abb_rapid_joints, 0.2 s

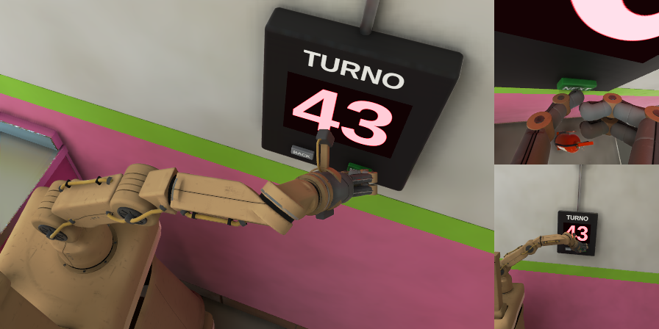R joints 94 43 37 24 84 -32, 188 -487 1274, 68 -47 -56, -21 -86 47, 0, tips 0 0 122, 10 10 91, -10 9 91. Torso joints 549. Camera -273 -415 1978, 53 13 -84, 22 -98 -1
MoveAbsJ [93.5,43.0,37.1,23.9,84.2,-31.9], vmax, fine, tool0;
g_MoveTo 0.0;
Set_thumb [0.0,0.3,122.4];
Set_index [9.7,9.5,90.7];
Set_middle [-9.7,9.3,90.7];
Set_torso [549.2];

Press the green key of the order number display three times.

MoveAbsJ [92.2,43.5,36.2,23.5,83.3,-30.4], vmax, fine, tool0;
Set_thumb [0.0,0.4,122.5];
Set_index [9.7,9.7,90.8];
Set_middle [-9.7,9.2,90.8];
